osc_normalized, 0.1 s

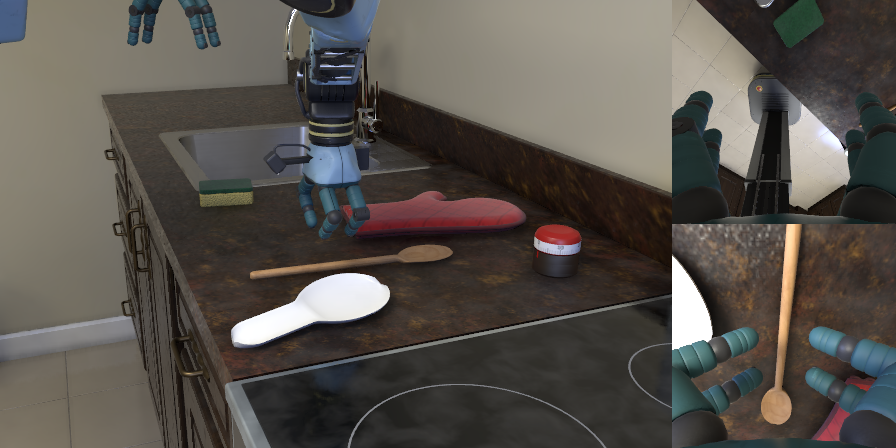R 338 -405 52, -1 0 -100, 70 71 0, 34, tips 19 -25 110, 19 25 110, -19 25 110, -19 -25 110. L 469 -69 296, 0 0 -100, 0 -100 0, 112, tips 19 66 131, 19 -66 131, -19 -66 131, -19 66 131. Camera -512 -791 406, 86 38 -34, 41 -91 0

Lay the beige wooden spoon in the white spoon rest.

[0.000, 0.002, -0.014, 0.000, 0.000, -0.010, 0.42, 0.000, 0.007, -0.008, 0.000, -0.020, -0.008, 0.000, -0.020, -0.008, 0.000, 0.020, -0.008, 0.000, 0.000, 0.000, 0.000, 0.000, 0.000, -1.00, 0.000, 0.000, 0.000, 0.000, 0.000, 0.000, 0.000, 0.000, 0.000, 0.000, 0.000, 0.000]
